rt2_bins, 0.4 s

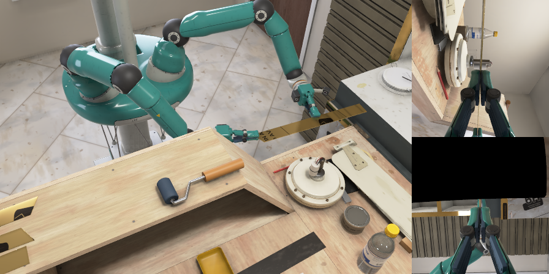R 566 266 115, 37 93 0, 0 0 -100, 0. L 573 517 113, 97 -26 0, 0 1 100, 0. Camera 1304 -272 1102, -60 29 -74, 43 90 0

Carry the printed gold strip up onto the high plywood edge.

0 125 93 191 128 128 128 255 124 94 191 128 128 128 255
